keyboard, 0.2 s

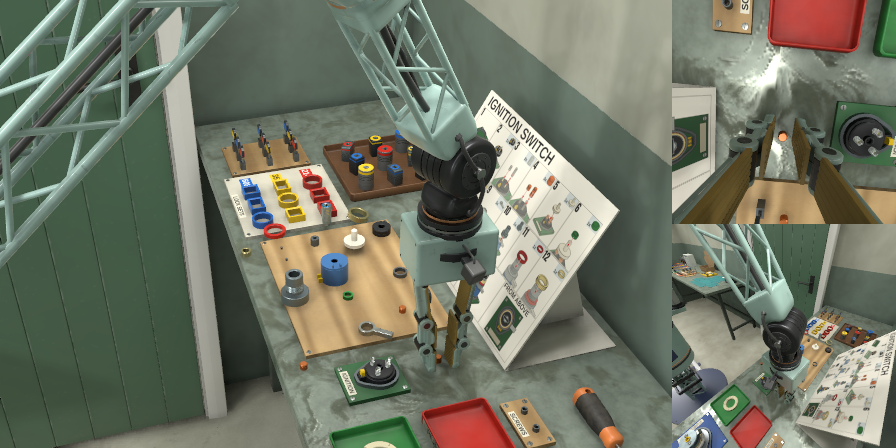R 146 918 1031, 0 100 0, -97 0 -25, 24. Base. Camera 938, -1 55 83, 100 2 0

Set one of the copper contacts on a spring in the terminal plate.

> d1 f2
